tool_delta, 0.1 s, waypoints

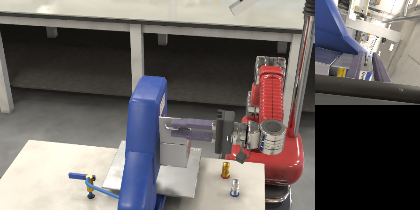R 48 767 1187, -98 0 18, -2 -99 -14, 28. Camera 1135, 0 50 86, 100 0 0

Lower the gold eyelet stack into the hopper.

R492495430500500500503
